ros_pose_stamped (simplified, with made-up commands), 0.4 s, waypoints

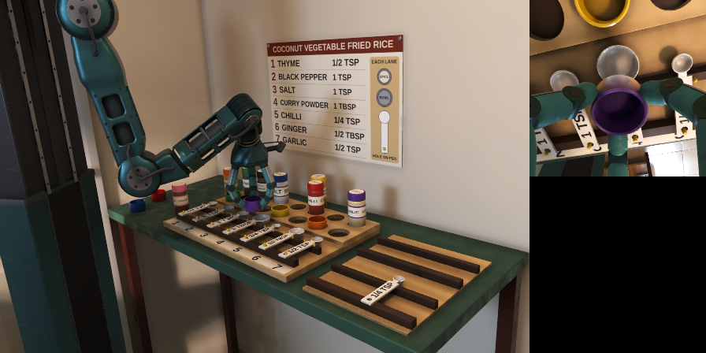R 316 206 92, -1 0 -100, 28 -96 -1, 41, tips 0 -28 152, 26 15 152, -25 14 152. Base. Camera 703 -850 479, -30 91 -28, 95 29 -7
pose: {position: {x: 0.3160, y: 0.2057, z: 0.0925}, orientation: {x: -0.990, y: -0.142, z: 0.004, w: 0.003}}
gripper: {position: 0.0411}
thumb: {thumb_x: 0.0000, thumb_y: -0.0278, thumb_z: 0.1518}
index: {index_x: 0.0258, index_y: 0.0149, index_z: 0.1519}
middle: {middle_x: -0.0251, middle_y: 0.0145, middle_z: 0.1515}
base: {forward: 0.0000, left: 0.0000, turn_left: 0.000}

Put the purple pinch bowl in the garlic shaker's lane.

pose: {position: {x: 0.4405, y: 0.1902, z: 0.0942}, orientation: {x: -0.995, y: -0.097, z: 0.003, w: -0.001}}
gripper: {position: 0.0262}
thumb: {thumb_x: 0.0000, thumb_y: -0.0141, thumb_z: 0.1466}
index: {index_x: 0.0080, index_y: 0.0046, index_z: 0.1443}
middle: {middle_x: -0.0084, middle_y: 0.0053, middle_z: 0.1444}
